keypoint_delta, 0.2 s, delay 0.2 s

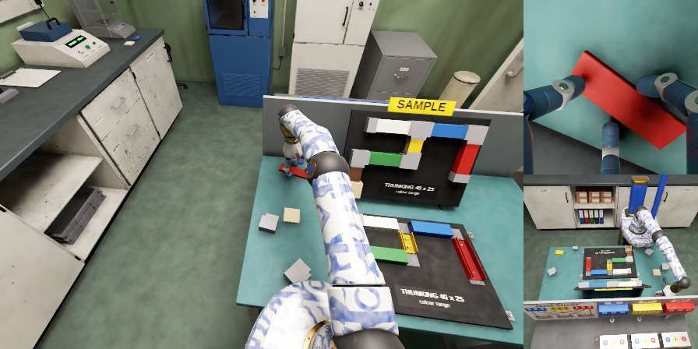R 149 713 649, 22 97 -8, -91 24 33, 53, tips 0 -34 147, 30 17 146, -30 17 147. Base. Camera 1598, 0 76 65, 100 0 0

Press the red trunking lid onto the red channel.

R501502500478506508522494492t500513500i489494500m512494500 B500500500
